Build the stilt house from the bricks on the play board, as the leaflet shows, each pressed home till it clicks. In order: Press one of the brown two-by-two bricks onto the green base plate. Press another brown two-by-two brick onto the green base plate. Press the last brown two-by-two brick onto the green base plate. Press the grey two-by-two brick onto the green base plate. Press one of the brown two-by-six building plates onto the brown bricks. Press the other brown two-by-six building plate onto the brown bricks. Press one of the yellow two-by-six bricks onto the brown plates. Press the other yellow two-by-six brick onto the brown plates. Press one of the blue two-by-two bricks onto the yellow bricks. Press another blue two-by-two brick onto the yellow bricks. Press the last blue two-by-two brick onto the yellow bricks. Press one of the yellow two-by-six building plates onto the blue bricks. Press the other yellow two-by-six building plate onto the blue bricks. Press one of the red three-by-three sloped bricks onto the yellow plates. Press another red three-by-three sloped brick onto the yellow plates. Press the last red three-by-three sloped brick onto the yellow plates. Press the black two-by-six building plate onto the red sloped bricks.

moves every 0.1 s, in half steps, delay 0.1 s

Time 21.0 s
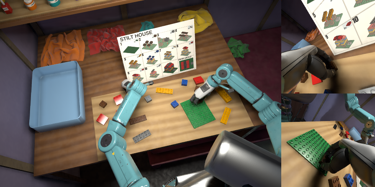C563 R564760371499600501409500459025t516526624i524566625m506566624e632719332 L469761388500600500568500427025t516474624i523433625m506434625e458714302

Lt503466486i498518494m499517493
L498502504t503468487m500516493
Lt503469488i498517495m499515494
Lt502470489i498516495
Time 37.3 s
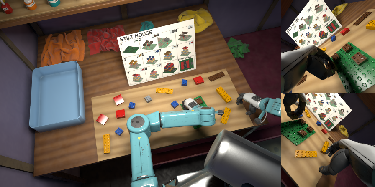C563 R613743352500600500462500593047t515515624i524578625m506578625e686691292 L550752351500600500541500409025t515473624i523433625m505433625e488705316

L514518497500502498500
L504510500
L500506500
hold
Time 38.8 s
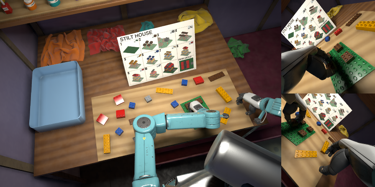C563 R613743352500600500463500593047t515515624i524578625m506578625e686691292 L555756350501600500538500408025t514473624i523433625m505433625e492707316

L506512498
L504512500
L500508502
L498504500
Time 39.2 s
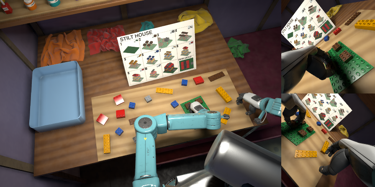C563 R613743352500600500463500593047t515515624i524578625m506578625e686691292 L556758350500600500539500408025t513473624i523433625m505433625e493708316

L498504496
L500504496
L502504496
L504504500
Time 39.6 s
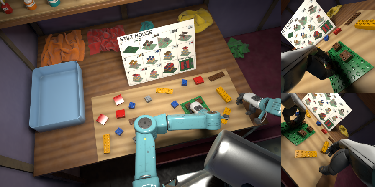C563 R613743352500600500463500593047t515515624i524578625m506578625e686691292 L556758350500600501539500408025t513473624i523433625m505432625e493708315

hold
L500504502
L498506500
L498512500t506463484
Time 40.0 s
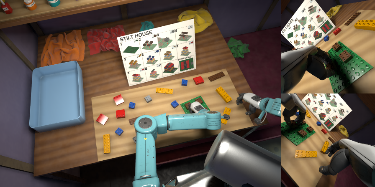C563 R613743352500600500463500593047t515515624i524578625m506578625e686692292 L556758350500600500538500408025t513473624i523433625m505433625e493709315

L498520498
L498528498
L498534500t507462483
L498534500
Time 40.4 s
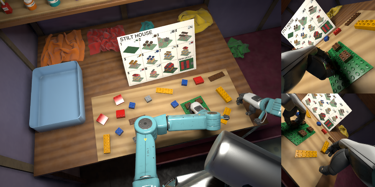C563 R613743351500600500463500593047t515515624i524578625m506578625e686691292 L556759350500600501538501408025t513473624i523434625m505433624e493709315

hold
hold
L498514498t505463484i498518494m500516494
L498504498t504472490i499513496m501512496
L500500500t501490498i500505499m500504499
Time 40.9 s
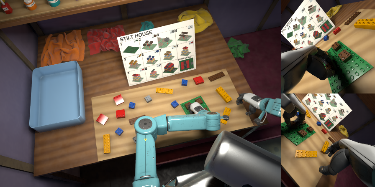C563 R613743352500600500463500593047t515515624i524578625m506578625e686692292 L556760350500600501539501408025t514474624i523434625m505434624e493710315

Lt500501500i500499500m499500500
L500500500t499501500m499499500
R498500500 L500498498t500501500i500498500m500499500
R488502503 L500488498t500501500i500498500m500498500
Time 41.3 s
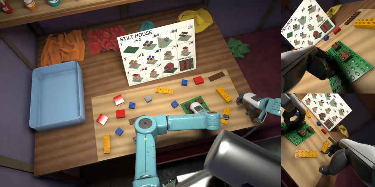C563 R613743352500600500463500593047t515515624i524578625m506578625e686692292 L556759350500600500538500408029t514476624i523432625m505432625e493709315

R470502506 L496474498t500506500i500494500m500494500
R441504513 L476462493500504500500t500511499i500490500m501489500e470476506
R413504521500498500500 L451456485500508500500t501508500i501493500m501491500e442472503
R389506526500496500500 L420462473500516500500t501504500m501496500e405478491
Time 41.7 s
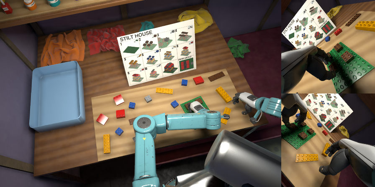C563 R607744353500600500463500593047t515515624i524578625m506578625e682702298 L554754349500600500537500407040t514481624i523426625m505426625e491707316

R379506527 L396472464500520500500t501500500e378482475
R375504525502496500500 L385480459498522500500t500499500e365482460
R375504525 L383480457498524500500e365478444
R377506527500498500500 L383480457498524500500i500499500e365476426
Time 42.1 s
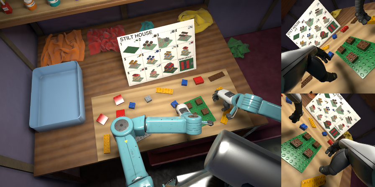C563 R582745359500600500460500592047t515515624i524578625m506578625e659721317 L534748342500600501525501403048t515485624i524423625m506422625e467702311

R375506527500498500500 L383480459498522500500e370472407
R375504527502496500500 L383480459498522502500e377468387
R377506527502496502500 L385480459498524502500e388468368
R377506527 L388480460498524500500e405466353
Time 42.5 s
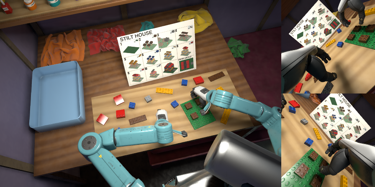C563 R556746365501600500458501591047t515515624i524578625m506578625e632725329 L509743333500600500508500400048t515485624i524422625m506422625e439697292

R385506527500498502500 L422486474498514500500e442474395
R427502516 L467494492500506500500
R476504507502498502500 L496500500
R500502502
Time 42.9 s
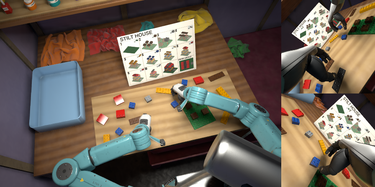C563 R533747369501600499457501590047t515515624i524578625m506578625e612723333 L493740327500600500496500400048t515485624i524422625m506422625e426692270

hold
R498500500 L496500500
R490502503 L486498503500502500500
R474502505 L466494502500504500500
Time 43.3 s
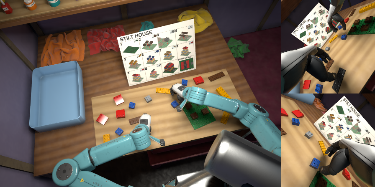C563 R533747370500600500457500590047t515515624i524578625m506578625e612723333 L493740327500600500496500400048t515485624i524422625m506422625e426692270

R443504513500498500500 L430490494500510500500
R415504519 L399486484500518500500
R393504520500496500500e406458501 L386482461500522498500
R383506523e402432504 L386478440500522498500
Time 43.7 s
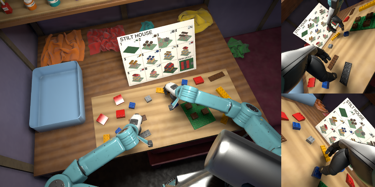C563 R522748372500600500456500590047t515515624i524578625m506578625e601721333 L480738326500600500488500401048t515485624i524422625m506422625e421688253

R391504522500498502500e406420499 L394478440500522500500
R409504521502498502500e413428487 L407482451500520500500
R441506515e439452486 L434488470500514500500
R470508508e469478490 L461494484500510502500
